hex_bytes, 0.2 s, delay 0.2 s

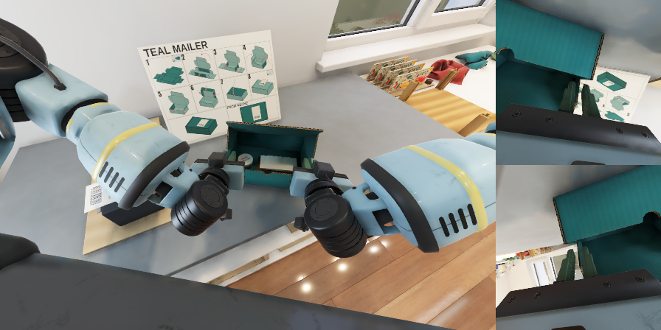R 160 357 285, 13 41 90, -98 -5 17, 14. L -51 359 315, 13 41 90, -99 5 12, 14. Base. Head 9 52. Camera 453, 0 78 62, 100 0 0

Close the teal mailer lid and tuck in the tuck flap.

7D276C78A849904750DFF7D488477E7C38EB8B4DFF800800800800800
